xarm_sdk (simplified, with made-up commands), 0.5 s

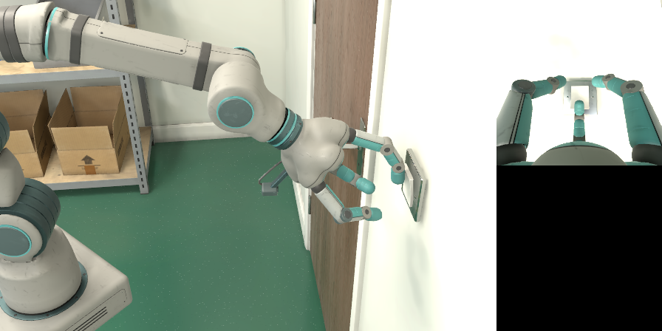R 380 -520 1184, 51 -58 -64, 86 34 38, 56, tips 0 -38 179, 33 19 179, -33 19 179. Camera -325 -902 1809, 59 56 -59, 66 -75 -4
arm.set_servo_cartesian([379.9, -519.7, 1184.4, 148.9, 41.9, 89.7])
arm.set_gripper_position(260)
arm.move_thumb(0.0, -38.4, 178.8)
arm.move_index(32.6, 19.0, 179.0)
arm.move_middle(-32.7, 19.0, 179.0)

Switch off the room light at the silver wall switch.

arm.set_servo_cartesian([392.0, -531.1, 1184.4, 148.9, 41.9, 89.7])
arm.set_gripper_position(271)
arm.move_index(32.9, 19.2, 179.2)
arm.move_middle(-36.2, 20.5, 179.5)
